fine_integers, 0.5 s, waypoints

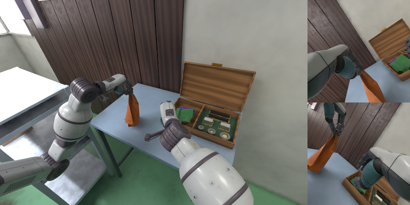R 759 -45 1042, 48 31 -82, 72 40 57, 44, tips 21 26 153, 30 90 154, 6 90 154. L 764 185 1127, 52 -1 -85, -85 3 -52, 0, tips 19 -54 152, 30 -66 155, 5 -57 153. Base. Camera 289 -304 1554, 65 45 -61, 52 -85 -8
75864,-4521,104189,13888,23879,7690,4368,2132,2613,15312,2998,9014,15449,573,9028,15443,76428,18541,112663,-18799,19442,-5467,0,1928,-5433,15238,3034,-6619,15534,509,-5672,15253,0,0,0

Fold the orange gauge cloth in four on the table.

75883,-4490,104175,13885,23887,7694,4394,2155,2523,15312,2993,8981,15447,578,8995,15441,78806,16274,118508,-17298,21309,-4381,0,2644,-8676,13628,2886,-4144,14326,668,-4963,14821,0,-5,1
